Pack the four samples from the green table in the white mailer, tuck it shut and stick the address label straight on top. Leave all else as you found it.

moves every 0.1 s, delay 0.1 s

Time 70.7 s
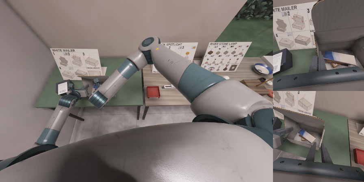C561 R446649335485577562597501522020e517573344 L391671357497558582600498505002e378636219

R488445499491469496495e533442518
R484448516493470496500e537442516
R480451529494470496492
R475459539496470497500
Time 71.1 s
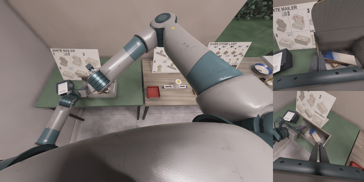C561 R442631336470584545583500556000e527554351 L391671357497558582600498506002e378636218

R471467544497469498500
R468481542499468500500
R465494538500467501500
R464507532501468502500
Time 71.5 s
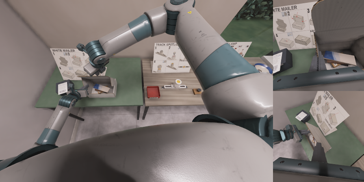C561 R431621350459587528556500583000e537542353 L391671357497558582600498506002e378636218

R465516527501470503500e490518499
R471518520501475503500
R479518511501481503500
R489516498501489502500
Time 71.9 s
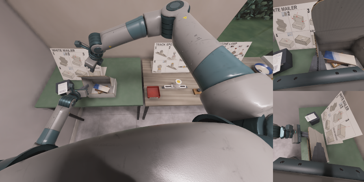C561 R419626359450586513525500597000e536546353 L391671357497558582600498505002e378636218

R496516485
R499517476
R501521473
R501525474
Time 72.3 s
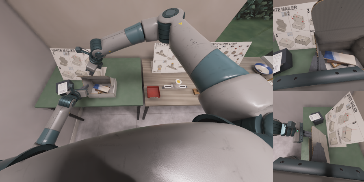C561 R416632354448585510518500598000e534551352 L391671357497557582600498505002e378636218

R500528476
R499529478500499500500e493519497
R499527481
R500518486
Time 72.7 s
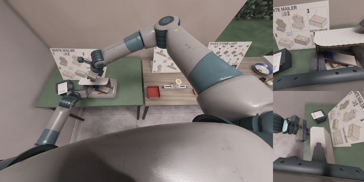C561 R416641347448584511518499598000e532557352 L391671357498556583600497505002e378636217

hold
R501505494
hold
hold
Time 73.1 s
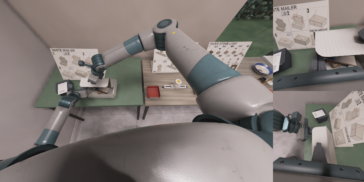C561 R416644345447584511518499598000e531559351 L391671357498557582600497505002e378636217

hold
L500497501499499501518
hold
hold
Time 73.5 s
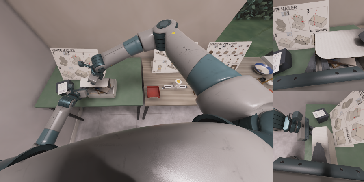C561 R416644345448585510517499598000e531560351 L391671357497557582600497505020e378636218

hold
L501499497499500501500
L501497485494500500500
L500495471488500500500
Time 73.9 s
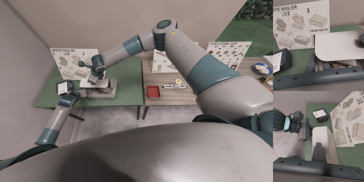C561 R416644344448585510517500598000e530560351 L391671357497558581600498505020e378636218

L496493460484500499500e471475493
L489493458483500498500
L473492468487499496500
R502501501 L458490481492498494500
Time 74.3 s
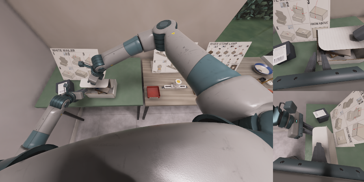C561 R416645344447585510517500598000e530560351 L388669344498572570600497506020e370630216

L448488489494495490500
L447485493495493485500
L457484499494493483500
L470484509493495483497
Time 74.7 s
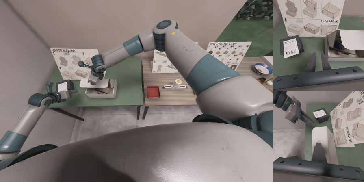C561 R416645344447585509517500598000e531560351 L371665340504577564598484513020e358617212

L489484525491500484500e490492541
L505486539490505486496
L520487550490509489500
L527489554490511492496
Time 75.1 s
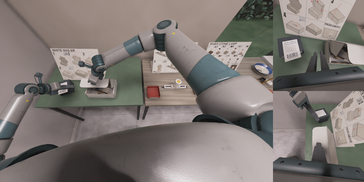C561 R416645345447585510517500598000e531560352 L367660350520581555593467515014e353611224

L532491554490512494500
L535492553490513496500
L538495551491513497500
L541499549491513498491
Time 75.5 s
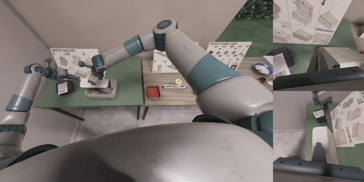C561 R416645344447585509517500598000e531560351 L378658369534585541592461505009e358612253

L544506544490512498500
L548513539489511499500
L550521531488509499500
L552528522487507499500
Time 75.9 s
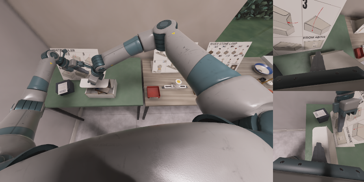C561 R416645344447585509517500599000e531560351 L393661384541588524591458496000e369609280

L551535512487504500500e549498546
L550539504488503501500e548502536
L545539496490501501500
L538535492491500501500
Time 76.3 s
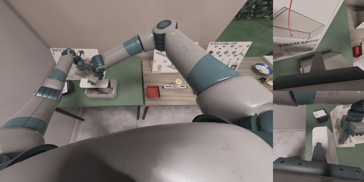C561 R416645344447584509517500599000e531560351 L411674389543590507590457498000e386608297

L527526488494500501500
L517516486496500501500
L508507483
L504502481
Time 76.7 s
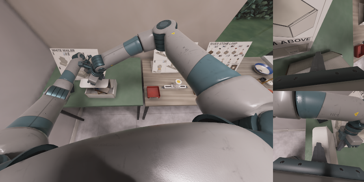C561 R415645344447584509517500599000e530560351 L420683385543590500590457501000e393611300

L501500485
hold
hold
hold
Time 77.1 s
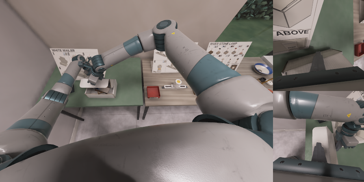C561 R416645344447585509517500599000e531560351 L420683381542591501591458501000e390614295

R501510499500502500500
R500520496
R501529495
R503532496
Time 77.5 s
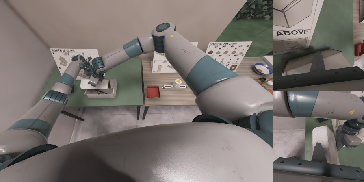C561 R415649343447584510518500598000e530562350 L420683381542591501591458501000e390614295

R505533497e497524495
R507534498e498523495
R508532498501501499500e499521495
R509529498e502519496 L501499498
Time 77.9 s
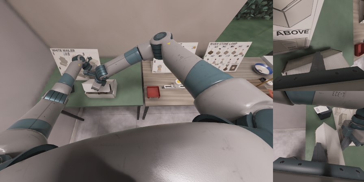C561 R416660341447584509518500598000e530571349 L420684381543590501590457501000e391614295

R509524498
R508521500
R507520500
R506519500
